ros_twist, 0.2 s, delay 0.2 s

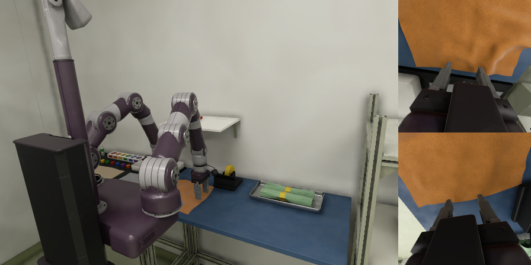R 460 -90 855, 0 0 -100, 100 -1 0, 60. L 460 153 855, 0 0 -100, -100 -1 0, 60. Base. Camera -502 -695 1480, 82 51 -27, 51 -86 -6

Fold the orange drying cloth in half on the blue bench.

right_twist: {linear: {x: -0.001, y: 0.002, z: -0.024}, angular: {x: 0.00, y: 0.00, z: 0.00}}
right_gripper: {position: 0.060}
left_twist: {linear: {x: -0.012, y: 0.003, z: -0.024}, angular: {x: 0.00, y: 0.00, z: 0.00}}
left_gripper: {position: 0.060}
cmd_vel: {linear: {x: 0.000, y: 0.000}, angular: {z: 0.00}}
